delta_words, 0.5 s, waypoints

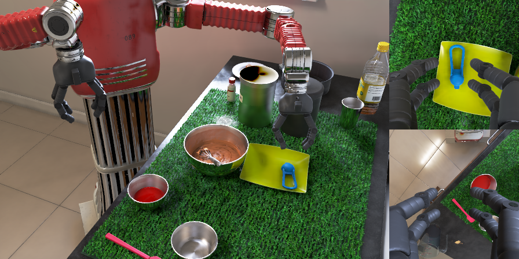R -282 554 825, 0 100 0, 93 0 36, 46, tips 18 -31 147, 18 31 147, -18 31 147, -18 -31 147. L 282 722 904, 2 92 -39, -98 8 15, 45, tips 18 30 147, 18 -30 147, -18 -30 147, -18 30 147. Camera 1690, 0 60 80, 100 1 0

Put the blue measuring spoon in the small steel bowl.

R right 0 open 1t500500499i500501500m500501500r500499500 L down 107 near 3 tipaway 0 open 1t500500500i500499500m500499500r500501500
